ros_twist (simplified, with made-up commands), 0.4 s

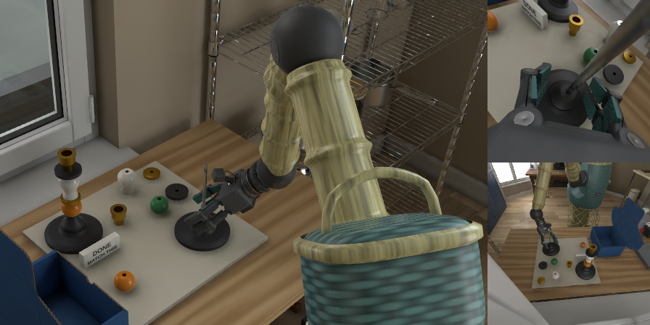R 646 -597 72, 66 24 -71, 35 -94 0, 70. Camera -18 499 1191, 37 -71 -60, -86 -50 7

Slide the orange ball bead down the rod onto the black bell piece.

twist: {linear: {x: -0.078, y: -0.015, z: 0.081}, angular: {x: 0.00, y: 0.00, z: 0.00}}
gripper: {position: 0.070}
